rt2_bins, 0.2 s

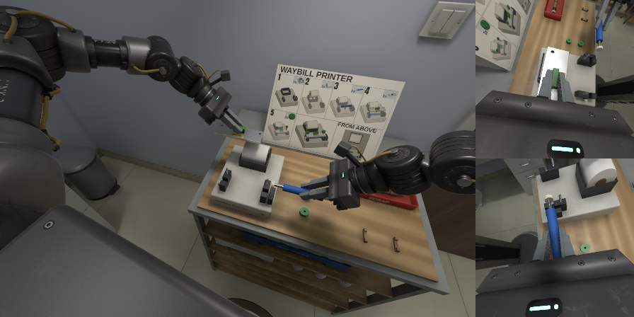R 460 1 146, -9 70 -71, 99 13 0, 19. L 563 245 194, 9 -73 -67, -99 -12 0, 12. Base. Camera 121 35 604, 60 29 -75, 44 -90 0

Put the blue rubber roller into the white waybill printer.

0 123 165 128 128 128 128 255 128 128 128 128 128 128 255 128 128 128
